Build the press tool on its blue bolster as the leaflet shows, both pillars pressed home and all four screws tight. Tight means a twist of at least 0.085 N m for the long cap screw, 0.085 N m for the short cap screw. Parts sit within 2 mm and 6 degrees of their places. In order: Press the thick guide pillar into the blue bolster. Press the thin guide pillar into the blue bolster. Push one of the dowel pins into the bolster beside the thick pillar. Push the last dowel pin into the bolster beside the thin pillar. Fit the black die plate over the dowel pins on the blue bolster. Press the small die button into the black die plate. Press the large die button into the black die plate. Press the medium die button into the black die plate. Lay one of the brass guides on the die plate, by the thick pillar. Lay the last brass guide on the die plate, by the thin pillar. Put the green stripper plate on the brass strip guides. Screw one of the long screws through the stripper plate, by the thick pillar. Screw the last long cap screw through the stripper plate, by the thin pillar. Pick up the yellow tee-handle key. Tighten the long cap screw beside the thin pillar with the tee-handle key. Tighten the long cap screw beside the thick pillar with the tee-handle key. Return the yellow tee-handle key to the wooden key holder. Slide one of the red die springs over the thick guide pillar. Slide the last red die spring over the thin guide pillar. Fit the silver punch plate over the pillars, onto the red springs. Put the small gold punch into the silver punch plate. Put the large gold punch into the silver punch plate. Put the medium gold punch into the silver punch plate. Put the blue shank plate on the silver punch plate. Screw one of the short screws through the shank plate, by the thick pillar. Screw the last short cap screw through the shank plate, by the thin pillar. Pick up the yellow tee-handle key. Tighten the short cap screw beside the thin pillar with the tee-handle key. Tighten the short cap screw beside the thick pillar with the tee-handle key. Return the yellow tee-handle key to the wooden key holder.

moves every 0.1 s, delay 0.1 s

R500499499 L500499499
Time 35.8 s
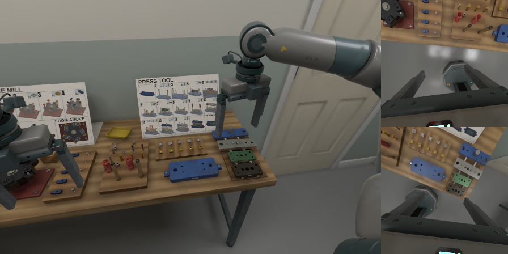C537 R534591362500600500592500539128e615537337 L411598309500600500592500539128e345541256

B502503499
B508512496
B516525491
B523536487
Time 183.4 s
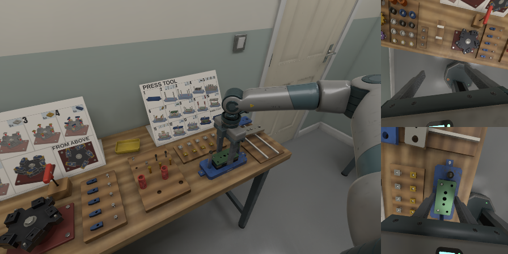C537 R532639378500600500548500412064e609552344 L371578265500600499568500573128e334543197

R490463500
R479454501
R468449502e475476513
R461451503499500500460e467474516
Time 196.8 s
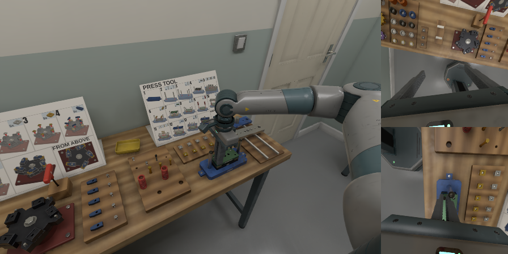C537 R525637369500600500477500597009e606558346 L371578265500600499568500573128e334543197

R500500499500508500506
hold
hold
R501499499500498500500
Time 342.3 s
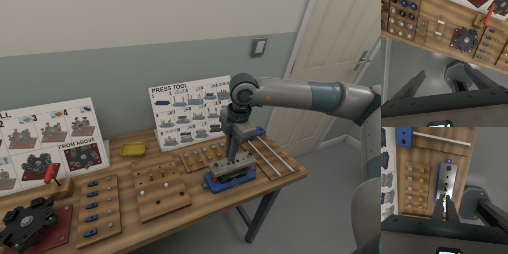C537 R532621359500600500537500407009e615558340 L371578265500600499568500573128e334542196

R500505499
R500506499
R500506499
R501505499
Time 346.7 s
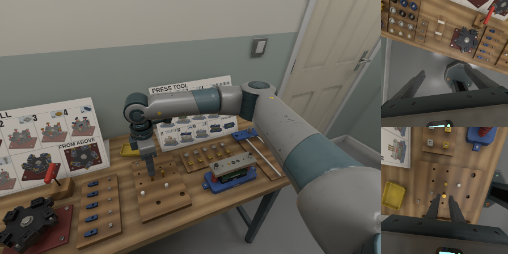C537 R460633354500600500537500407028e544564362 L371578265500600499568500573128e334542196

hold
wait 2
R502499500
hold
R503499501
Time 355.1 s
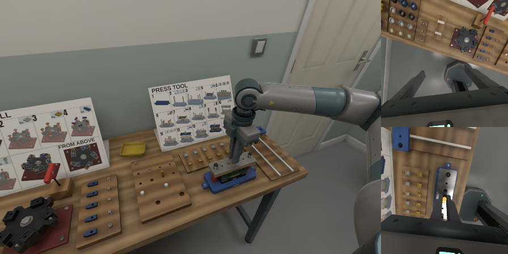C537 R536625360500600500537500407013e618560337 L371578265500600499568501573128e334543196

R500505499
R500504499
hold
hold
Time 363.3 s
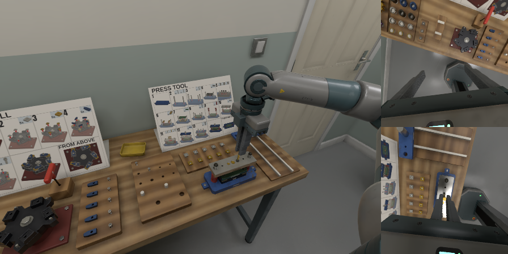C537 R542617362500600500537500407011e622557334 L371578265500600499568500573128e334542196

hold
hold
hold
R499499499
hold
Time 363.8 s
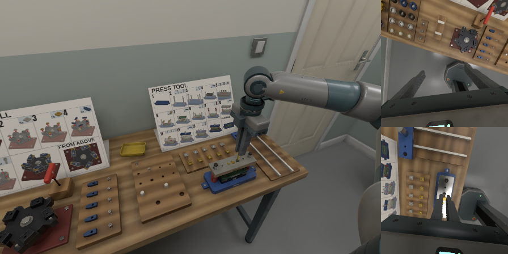C537 R541617362500600500537500407011e622557334 L371578265500600499568500573128e334542196

hold
R500499499
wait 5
R501500499
R501501500
R501503500
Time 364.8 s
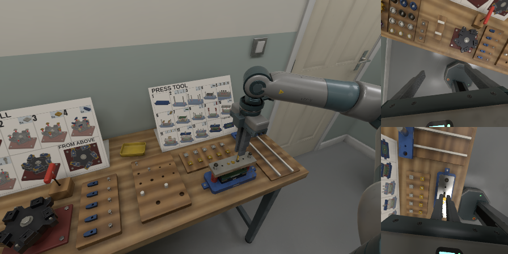C537 R541617362500600500537500407011e622557335 L371578265500600499568500573128e334542196

R501505500
R501506499
R500506499
R500506499
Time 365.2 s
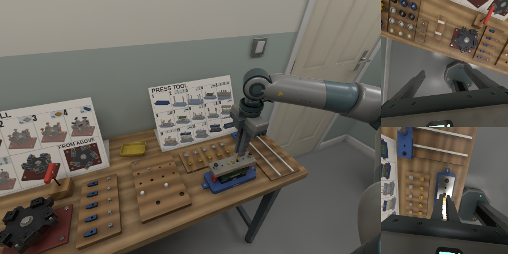C537 R541619362500600500537500407011e622557334 L371578265500600499568500573128e334542196

R500506499
R500506499
R500506499
R500506499
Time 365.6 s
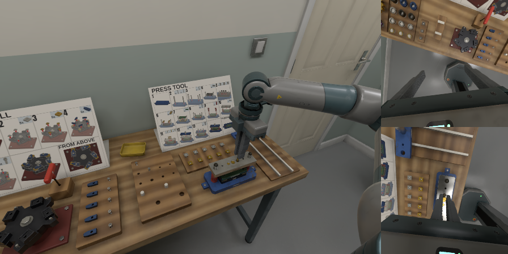C537 R541621362500600500537500407011e622558335 L371578265500600499568500573128e334542196

R500506499
R500506499
R500506499
R500506499
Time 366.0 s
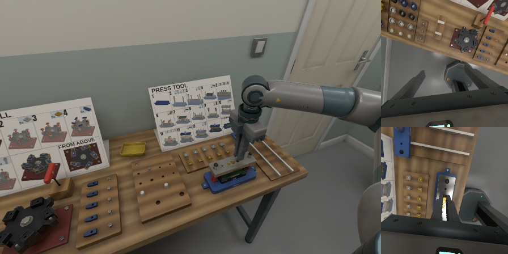C537 R541624362500600500537500407011e622559334 L371578265500600499568500573128e334542196

R500506499
R500506499
R500506499
R500505499
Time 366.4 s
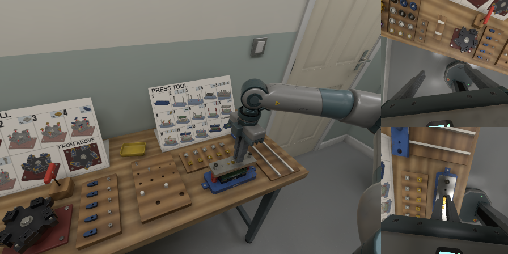C537 R541626362500600500537500407011e622560334 L371578265500600499568501573128e334542196

hold
hold
hold
R500499499500500500510
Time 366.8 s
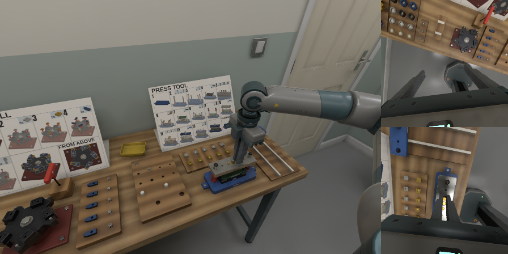C537 R541627362500600500537500407011e622560334 L371578265500600499568501573128e334542196

hold
hold
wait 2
R501494499
R502487501
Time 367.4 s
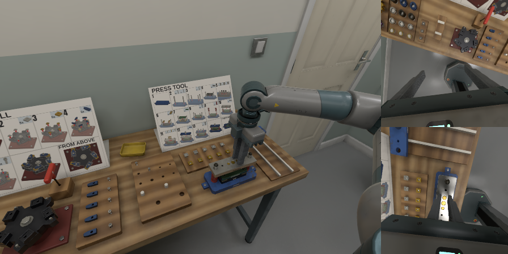C537 R541627362500600500537500407021e622560334 L371578265500600499568500573128e334542196

R506476510
R512469522
R518471537
R524480547500501499540
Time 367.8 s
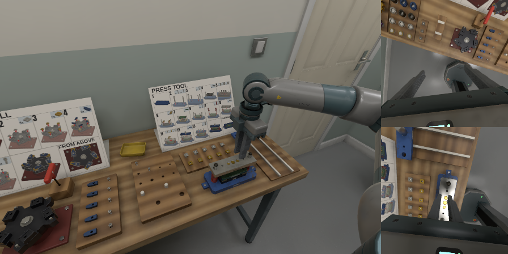C537 R544619368500600500537500407021e622558334 L371578265500600499568500573128e334542196

R527492554500501499540e495497505
R528502556501501500531e493499507
R529510557e492502507
R529515556e488502511
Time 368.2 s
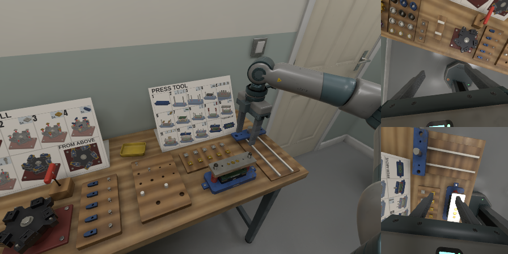C537 R553617387500600499536499407072e620557336 L371578265500600499568500573128e334543196

R529517556e484504513
R528517556
R528519555501501499500
R526520552
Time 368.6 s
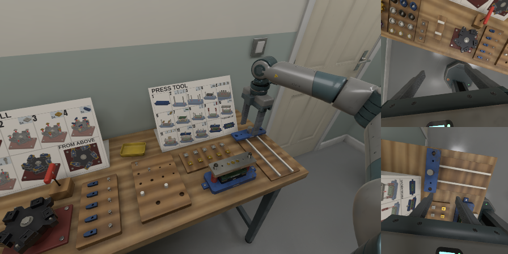C537 R563623408499600499536499407072e614559341 L371578265500600499568500573128e334543196

R522520543
R517519532
R510516519
R505513510
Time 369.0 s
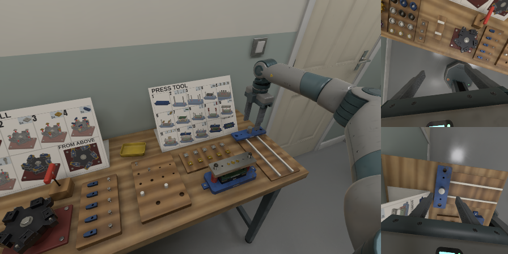C537 R571630422499600499535499406072e606562345 L371578265500600499568501573128e334543196

R502508503
R501504500
hold
hold
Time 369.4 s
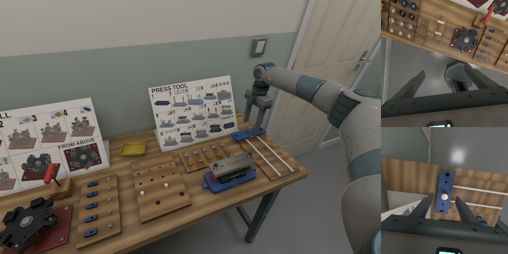C537 R572633424500600500535500406072e606563346 L371578265500600499568501573128e334543196

hold
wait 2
R500508499
R500517499
R500523499
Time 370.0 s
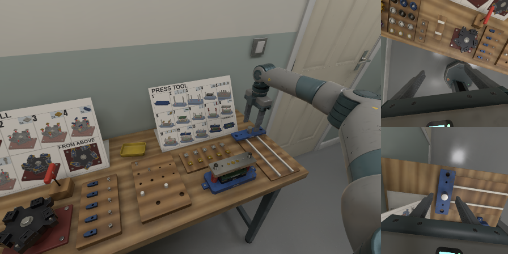C537 R572636424500600500535500406072e606564346 L371578265500600499568500573128e334543196

R500523499501501500500
R500520499
R500516499
R500511499
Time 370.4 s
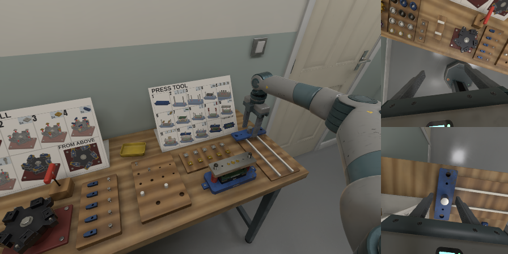C537 R572644424500600501534500406072e605567346 L371578265500600499568501573128e334543196

R500507499
R500503499
hold
hold
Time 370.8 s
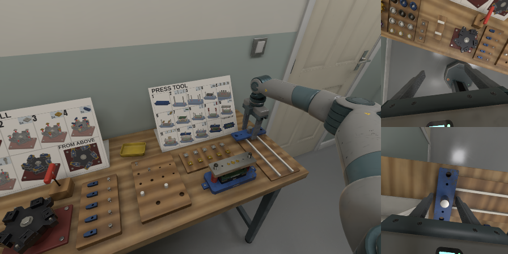C537 R571646424500600501535501406072e605568346 L371578265500600499568501573128e334543196

R500499499500500500460
R501499499500500500460
R500499499500500500460
R500499499500500500490
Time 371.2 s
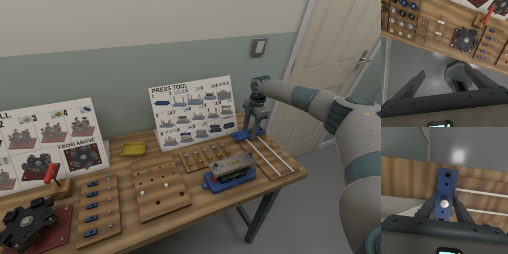C537 R571646424500600501535500406056e605568346 L371578265500600499568501573128e334543196

R500499499500500500490
R500499499500500500490
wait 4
R500492499
R499484497
R494473487
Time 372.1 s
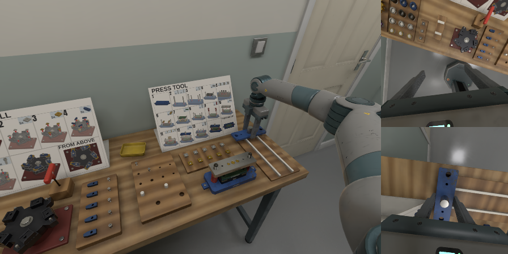C537 R571645424500600500534500406056e605567345 L371578265500600499568501573128e334542195

R487464475
R480459463
R476462455500499501500
R473466452
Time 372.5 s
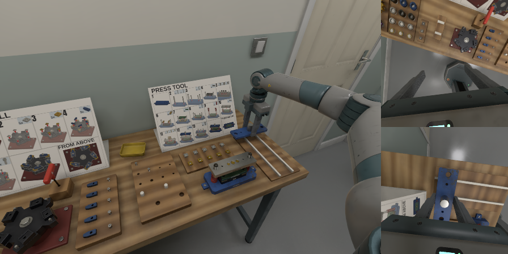C537 R565633413500600501535501406056e613563341 L371578265500600499568501573128e334543196

R472470450
R472471450e511490492
R472471449499499500500e508489494
R472471448e507490495
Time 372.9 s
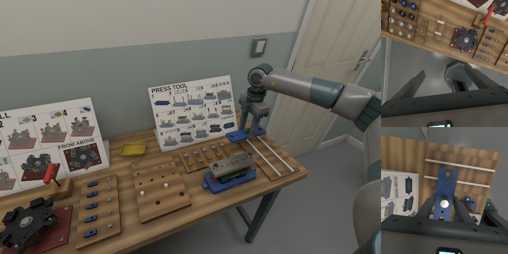C537 R556624395500600501535501406056e618560337 L371578265500600499568501573128e334543196

R472471448e504491497
R472474449e501493499
R471477449500499500500e498495502
R471485448e495496504
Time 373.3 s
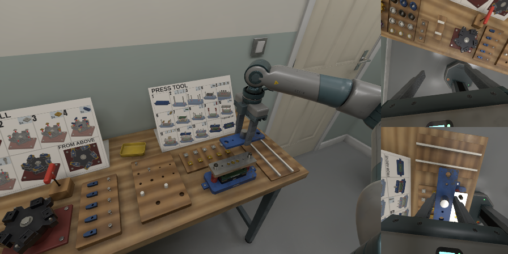C537 R546616377500600501536501407056e620557336 L371578265500600499568501573128e334543196

R472493450e495498505
R477501458499499501500e494500505
R484507469e494503505
R491509482e496504503
